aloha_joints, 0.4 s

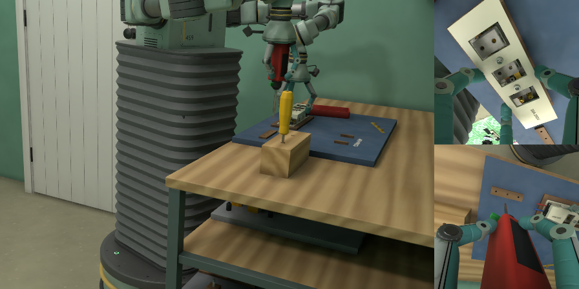R joints 94 22 -80 97 -125 121 121, 486 -57 1003, -1 5 -100, -7 100 5, 37, tips 0 -23 144, 24 13 146, -27 11 146. L joints 98 38 -111 123 -119 87 77, 407 159 868, 0 0 -100, 95 32 0, 68, tips 0 49 146, 34 -20 146, -33 -20 146. Torso joints 334. Base. Camera 1322 -1196 1180, -65 71 -27, 72 69 6
[1.704, 0.665, -1.933, 2.139, -2.081, 1.522, 1.344, 0.48, 0.000, 0.049, 0.146, 0.034, -0.020, 0.146, -0.033, -0.020, 0.146, 1.643, 0.386, -1.404, 1.700, -2.182, 2.109, 2.113, 0.26, 0.000, -0.023, 0.144, 0.024, 0.013, 0.146, -0.027, 0.011, 0.146, 0.334, 0.000, 0.000, 0.000]

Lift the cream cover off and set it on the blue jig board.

[1.720, 0.713, -1.956, 1.889, -1.994, 1.502, 1.040, 0.37, 0.000, 0.031, 0.144, 0.028, -0.006, 0.143, -0.029, -0.007, 0.144, 1.645, 0.387, -1.403, 1.700, -2.181, 2.110, 2.113, 0.16, 0.000, 0.002, 0.131, -0.011, -0.006, 0.122, 0.012, -0.007, 0.121, 0.334, 0.000, 0.000, 0.000]
